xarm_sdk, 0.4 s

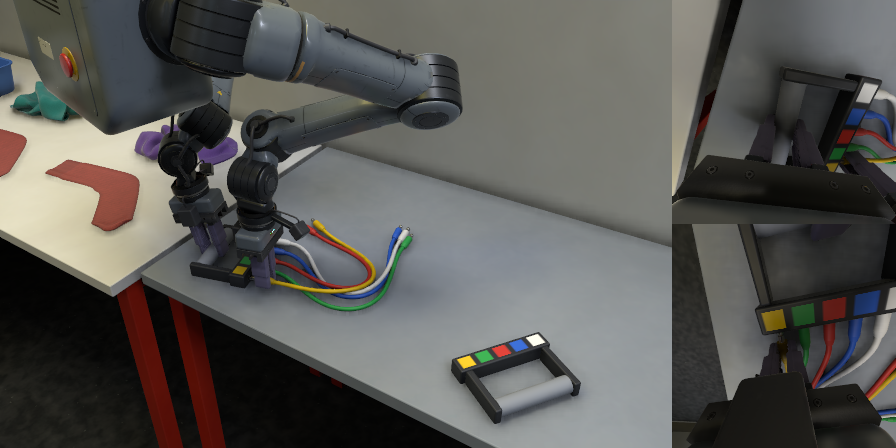R 132 -130 821, 0 0 -100, 86 51 0, 13. L 113 19 819, 11 -18 -98, 51 -84 21, 27. Base. Camera -376 -987 1589, 52 65 -55, 77 -64 -4
right.set_servo_cartesian([132.2, -129.7, 820.8, -179.9, 0.2, 120.8])
right.set_gripper_position(114)
left.set_servo_cartesian([113.2, 18.9, 818.7, 168.2, 0.1, 31.1])
left.set_gripper_position(242)
base.move(0.0, 0.0, 0.0)

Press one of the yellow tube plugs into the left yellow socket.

right.set_servo_cartesian([123.6, -118.8, 820.2, -179.9, -0.4, 120.3])
right.set_gripper_position(0)
left.set_servo_cartesian([113.3, 18.8, 819.4, 167.9, 0.0, 31.2])
left.set_gripper_position(0)
base.move(-0.1, 0.1, 0.0)
